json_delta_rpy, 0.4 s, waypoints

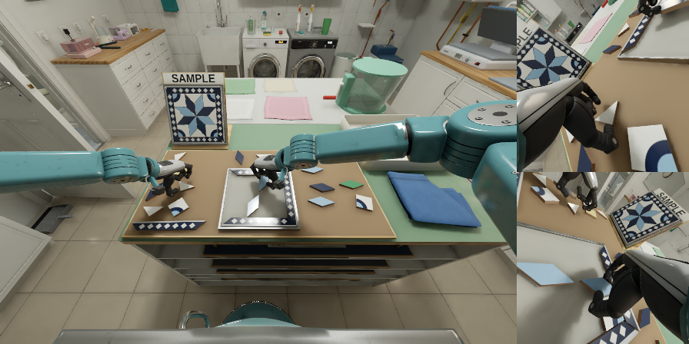R 513 -20 39, -2 2 -100, 70 71 0, 17, tips 17 25 107, 17 69 107, 6 45 63. L 507 262 30, 0 0 -100, -93 36 0, 30, tips 16 -16 107, 16 -78 108, 6 -43 74. Base. Head 0 49. Camera 146 0 510, 66 0 -75, 0 -100 0

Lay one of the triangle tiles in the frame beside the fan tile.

{"right": {"position": {"x": 0.1, "y": -0.1, "z": 0.1}, "grip": 0.02, "thumb": {"thumb_x": 0.7, "thumb_y": 11.1, "thumb_z": -4.2}, "index": {"index_x": 1.6, "index_y": -10.6, "index_z": -4.2}, "middle": {"middle_x": 0.0, "middle_y": -0.5, "middle_z": 0.6}}, "left": {"position": {"x": -0.7, "y": -0.1, "z": -7.0}, "grip": 0.25, "thumb": {"thumb_x": 0.8, "thumb_y": -5.2, "thumb_z": -0.9}, "index": {"index_x": 0.9, "index_y": 5.2, "index_z": -0.9}, "middle": {"middle_x": 0.0, "middle_y": 0.0, "middle_z": 0.1}}, "head": {"pan": -0.1, "tilt": 0.0}}
